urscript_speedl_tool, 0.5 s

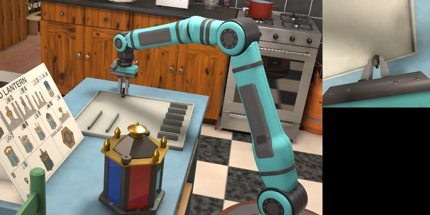R -111 692 1765, 0 100 0, -96 0 27, 18. Camera 731, 3 39 92, 100 -8 0

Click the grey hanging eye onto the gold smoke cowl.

speedl(in_tool([-0.001, 0.001, 0.001, 0.00, 0.00, 0.00]), a=5)
rq_move(254)
